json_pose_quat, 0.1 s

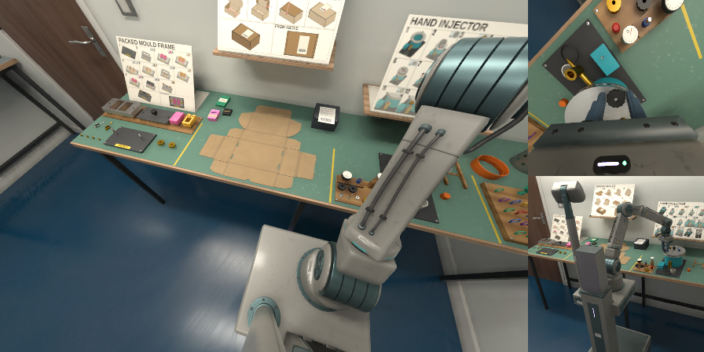R 506 -248 135, 0 1 -100, 53 85 1, 38. Base. Camera -10 168 635, 51 14 -85, 26 -97 0
{"arm": {"position": [0.506, -0.248, 0.135], "rotation": [0.001, -0.275, -0.961, -0.006], "gripper": 0.038}, "base": [0.000, 0.000, 0.000]}

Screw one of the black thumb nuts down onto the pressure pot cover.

{"arm": {"position": [0.507, -0.248, 0.133], "rotation": [0.001, -0.068, -0.998, -0.007]}}
